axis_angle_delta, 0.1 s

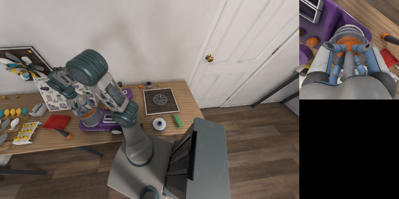R 520 -94 180, 0 0 -100, 98 17 0, 29, tips 0 -23 157, 22 0 158, 0 25 158, -26 0 157. Base. Head -69 52. Camera -33 93 782, 22 -57 -79, -93 -36 0

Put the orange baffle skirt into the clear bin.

position: 0.0 0.0 0.0; gripper: 3.3; thumb: 0.0 -0.3 0.0; index: 0.3 0.0 0.0; middle: 0.0 0.3 0.0; ring: -0.3 0.0 0.0
base: 0.0 0.0 0.0
